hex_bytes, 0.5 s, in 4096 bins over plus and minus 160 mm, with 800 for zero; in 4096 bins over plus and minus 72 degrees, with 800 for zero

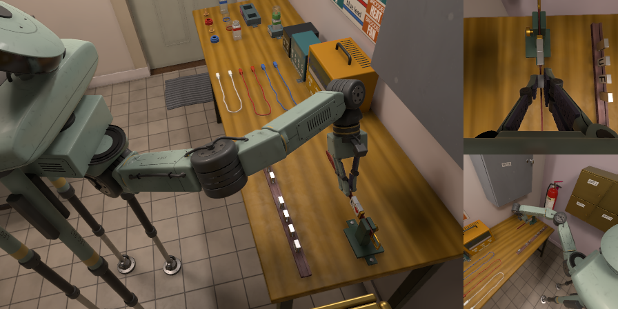R 242 726 511, 8 89 -45, -99 0 -17, 10. Base. Camera 1662, -7 75 66, 100 9 0

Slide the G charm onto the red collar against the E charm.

89A7F7850800800800FFF800800800
